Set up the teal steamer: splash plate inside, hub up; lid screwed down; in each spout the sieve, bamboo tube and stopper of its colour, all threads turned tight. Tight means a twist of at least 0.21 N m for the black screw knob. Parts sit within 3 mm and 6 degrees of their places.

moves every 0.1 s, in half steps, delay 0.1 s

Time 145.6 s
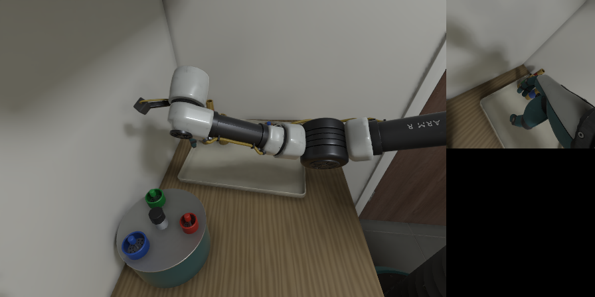C542 R469601377499600500476500597051t515514625i524580625m506580625r490540566l479539560e548587343

R555504610500532500500
R551502598500528500500
R543504584500524500500
R536504567500520500500
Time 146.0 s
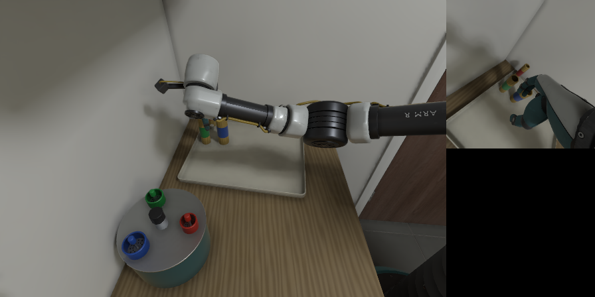C542 R478603398500600500496500600051t515514625i524580625m506580625r490540566l479539560e554584356

R531504554502516499500
R526504545502514499500
R524506545502512499500
R523510541500512500500
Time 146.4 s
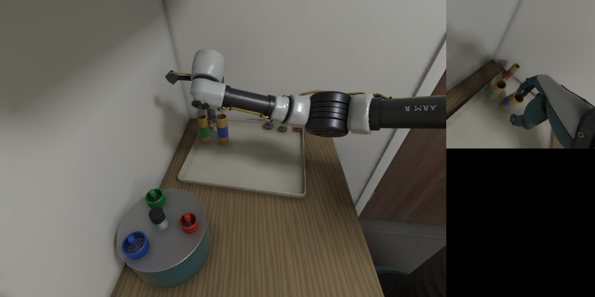C542 R484604410500600500507500600051t515514625i524580625m506580625r490540566l479539560e556581362

R525514541500512500500
R520520528500510500500
R513522517
R507514504
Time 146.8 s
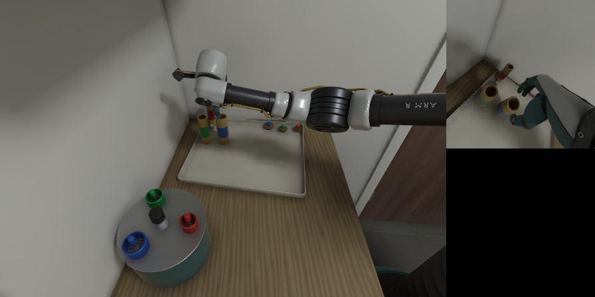C542 R487607417500600500515500599051t515514625i524580625m506580625r490540566l479539560e558580364

R506504500501502502500
hold
hold
hold
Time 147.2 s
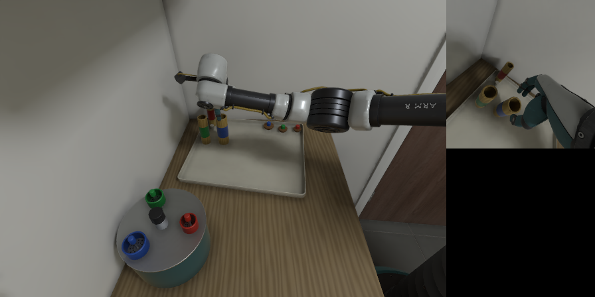C542 R487610418500600500516500599051t515514625i524580625m506580625r490540566l479539560e558581364

hold
hold
R505496497
R505496495
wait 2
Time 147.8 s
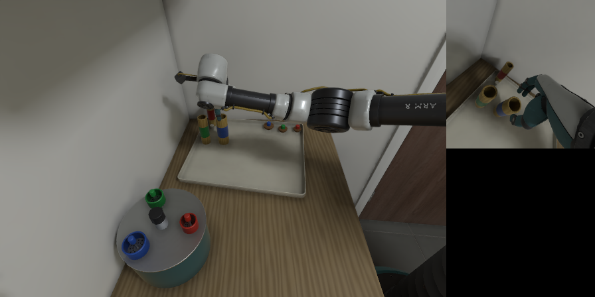C542 R487610418500600500517500599051t515514625i524580625m506580625r490540566l479539560e558581364

hold
R504506501
R502516501
R502526501499498498500
R504528499t500505500i500495500m500495500
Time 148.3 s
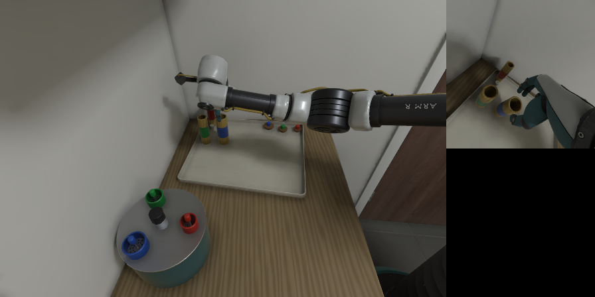C542 R487611418499600500516500599051t515514625i524580625m506580625r490540566l479539560e558581364

R504526499
R506520498t500505500i500495500m500495500
R506510498t500504500i500495500m500495500
Rt500504500i500495500m500495500
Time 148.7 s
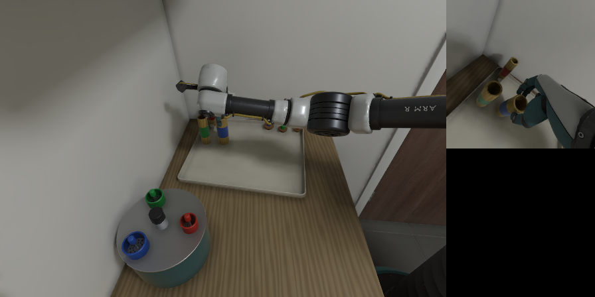C542 R487617418501600500516500599042t515518625i524575625m506575625r490540566l479539560e558583363

Rt500505500i500495500m500495500
Rt500499500i500498500m500501500
Rt500506499m500498499r500500499l500500499
Rt501511497i499497499m500496498r500500497l500500498
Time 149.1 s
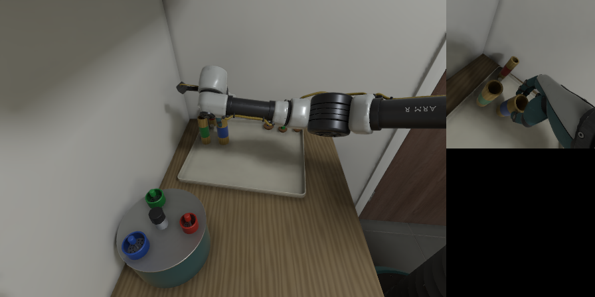C542 R487618418500600500516500599037t515519625i524571626m506572626r490540566l479539560e558583363

Rt501513497i499496499m500494498l501500497
Rt501509498m500495499r500500497
Rr500500497l501500497
hold
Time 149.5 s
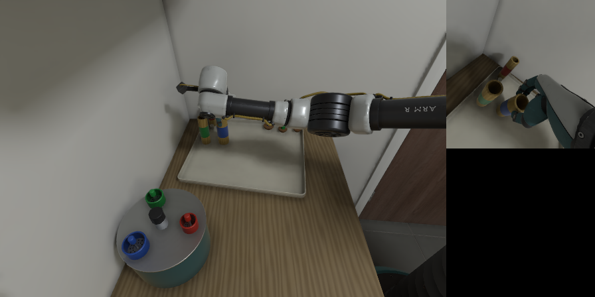C542 R487618418501600500516500599035t515521624i524572625m506572625r491540563l480539557e558583363

Rr500500497l500500498
R506488498l500500498
R508472498499502502500r499500497l500500498
R506448492499498502500
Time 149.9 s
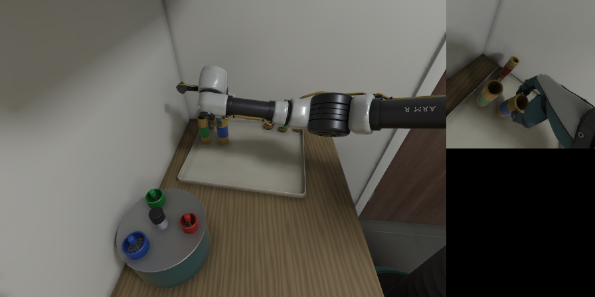C542 R487617418501600500516500599036t515521624i524572625m506572625r491540560l479539554e558583363

R504426484499490502500t500508499r500501498l500501498
R495418466500482500500
R486418448500474500500t500511498i499495499m500494498l500501499
R478426423500470500500t500512498i499494499r499501499l500501499
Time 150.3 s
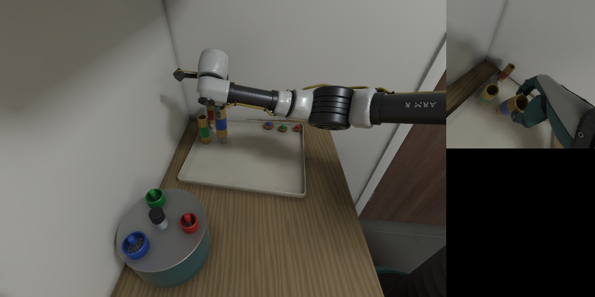C542 R486605415500600500509500600036t515521624i524571625m506572625r491541557l479540552e559580366

R471434406500466500500t500513498m500494498
R467440397500464500500r500501499l500501499
R463444392500462500500r500502499l500501500
R463446390500462500500
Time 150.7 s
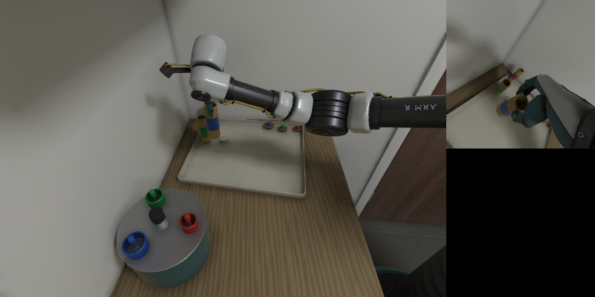C542 R480593397500600500486500599035t515521624i524571625m506572625r490542556l478541551e556581362

R462450388500462500500
R460452386499462502500
R460456386498462501500
R459456384500462500500
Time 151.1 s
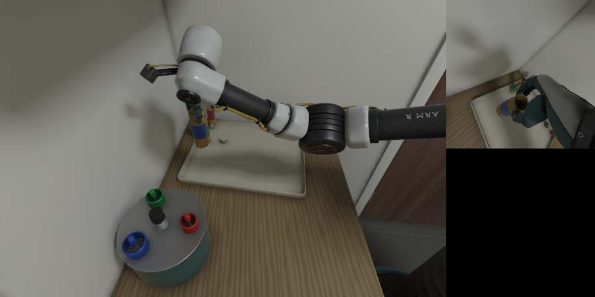C542 R472585377499600500463500593035t514521624i524571625m506572625r490543556l478542551e549582349

R459460384500462500500
R461464384501462502500
R461466384501462502500
R459470383500462500500
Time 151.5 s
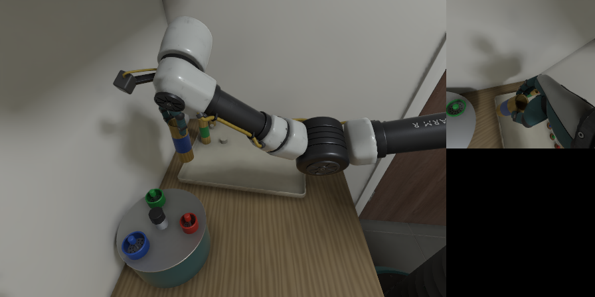C542 R464578355500600500441500581035t514521624i524571625m506572625r490543556l478542551e542580332

R459472383500462500500
R458478381500462500500
R458480381499462502500
R459484383499462502500
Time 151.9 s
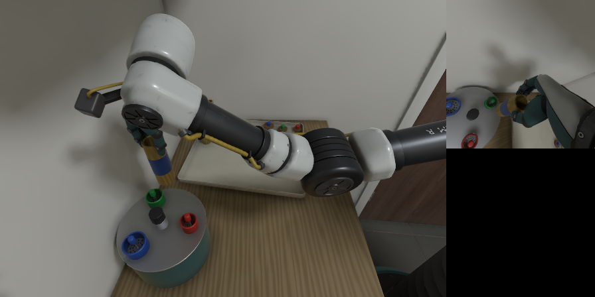C542 R456574333500600500423500564035t514521624i524571625m506572625r490543556l478542551e539575317

R459486384499464502500
R464490396500468500500
R471494413500472500500
R480500433501478502500
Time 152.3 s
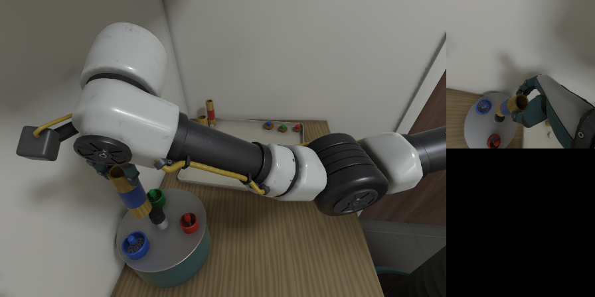C542 R448572312500600500411500545035t515521624i524571625m506572625r490543556l478542551e538568304

R484506446499482502500
R489516459499486502500
R494528477
R499536490500496500500
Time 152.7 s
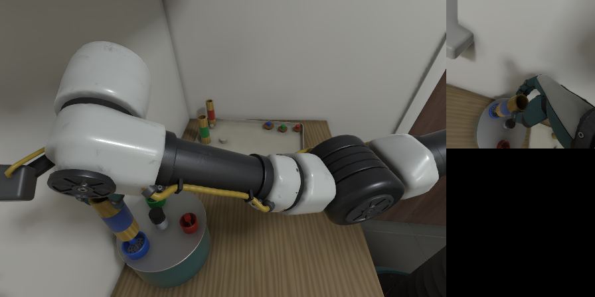C542 R444575302499600499406500534035t515521624i524571625m506572625r490543556l478542551e538564299

R501536498
R504524499
R506512500
hold
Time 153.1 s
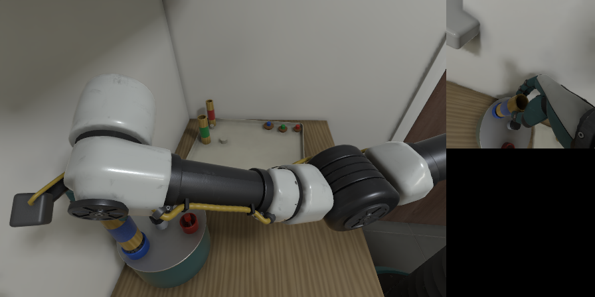C542 R444582302500600499406500533035t514521624i524571625m506572625r490543556l478542551e539569299

R504496499
hold
hold
Rt502512498
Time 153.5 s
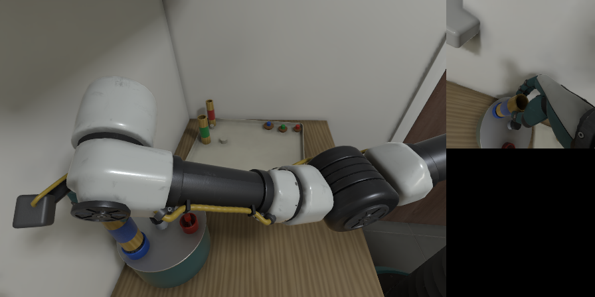C542 R444582302500600499406500533035t514521624i524571625m506572625r490543556l478542551e539570299

R502496499
R502498501
R502502501
R502506501
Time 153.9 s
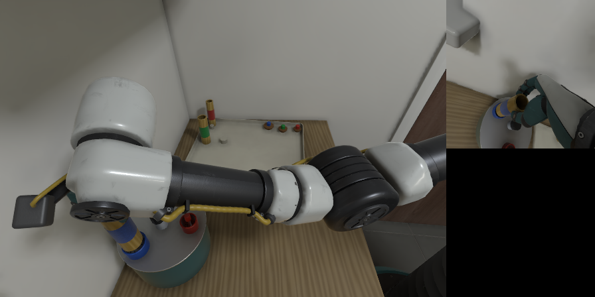C542 R444582302500600499406500533035t515521625i524571625m506572625r490543556l478542551e539569299

R504508499
R504510499
R504510499
R504508499
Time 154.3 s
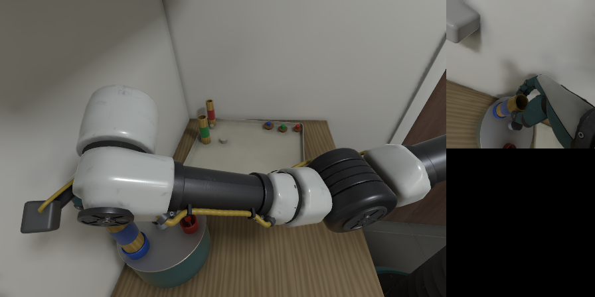C542 R443585302500600499406500533035t515521625i524571625m506572625r490543556l478542551e539571299

R504506499
R504508499t500512498
R504510499
R504510499
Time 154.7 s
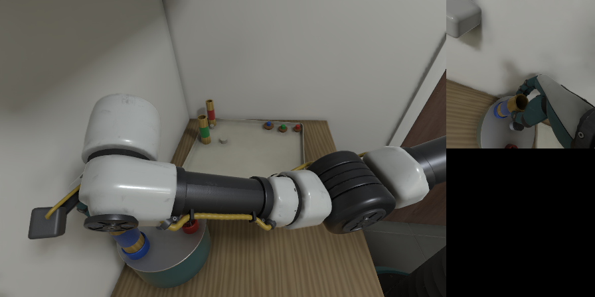C542 R443587302500600499406500533035t515521625i524571625m506572625r490543556l478542551e539573299

R504508499
R504504499
hold
R504498499
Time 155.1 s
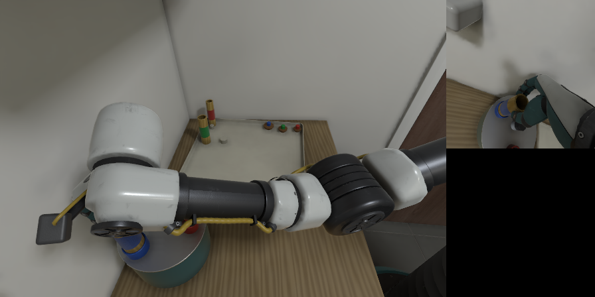C542 R443589302500600499406500533035t515521625i524571625m506572625r490543556l478542551e540574300

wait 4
R502496501
hold
hold
hold
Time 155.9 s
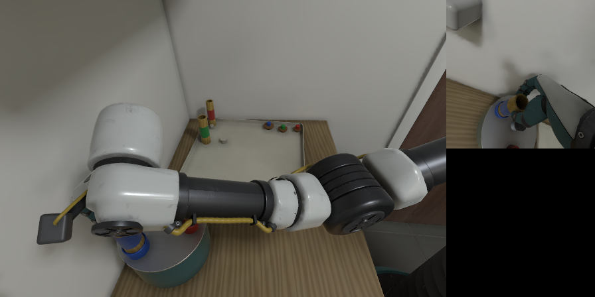C542 R443590302500600499406500533036t515521624i524571625m506572625r490543556l478542551e540574300

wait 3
Rt500508498i500496499m500496499
R504494499t500501500i500499500m500499500
Rt500498500i500502500m500502500
R504490499t500497500i500504500m500504500
R504480499t500493500i500508500m500508500r500499501l500499501
R504468499m500506500r500500503l500500503
R505460503t500497500r500499504l500499503
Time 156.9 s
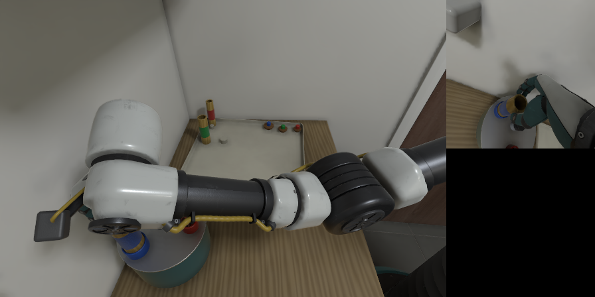C542 R443588302500600499406500533047t515515625i524577625m506578625r490542557l478541552e540574300

R506458509500502500500t500502500i500498500m500498500r500497504l501498506
R509466527500504500500t500503500r500498505
R514478544500506500500i500498500r500500504l500500503
R517492558500506500500r500501503l500500502
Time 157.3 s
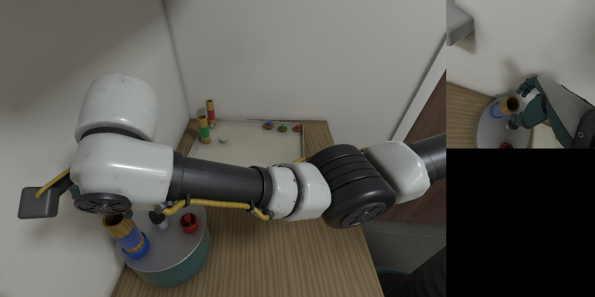C542 R444581305500600499406500535046t515516625i524577625m506577625r490540563l478539558e539570300

R519500563502508499500r500500502
R519506572500510500500
R522510585500512500500r500499501
R527516603500512500500r500500501
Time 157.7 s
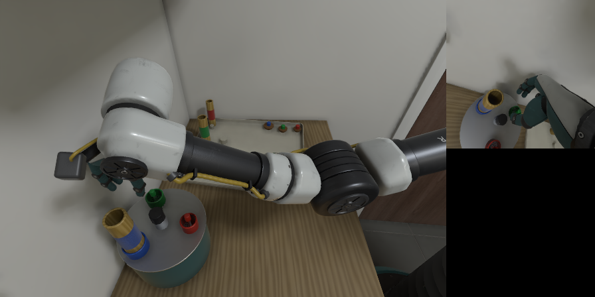C542 R447582318500600500408500540046t515516625i524577625m506577625r490540565l478539559e539574307

R530518614502514499500
R531522618500514500500
R531522618500516500500
R531522618500516500500
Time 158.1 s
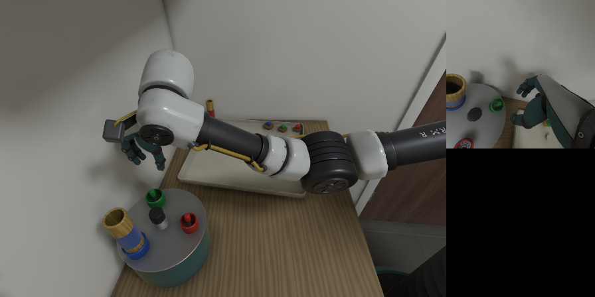C542 R452587339500600500412500548046t515516625i524577625m506577625r490540566l478539559e541581322

R529520619500516500500
R529520619500514500500
R531520618500514500500
R531522618502516499500
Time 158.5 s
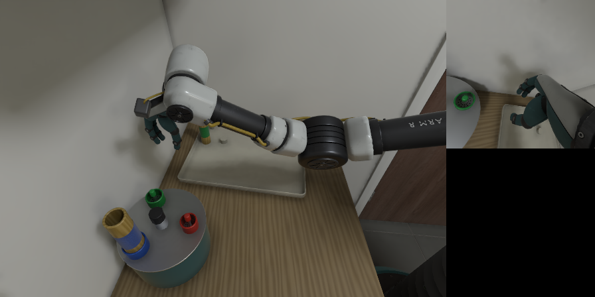C542 R456591361500600500417500556046t515516625i524577625m506577625r490540566l478539559e546584339

R530522616501516502500
R530522616500516500500
R531522618500514500500
R529520612500514500500
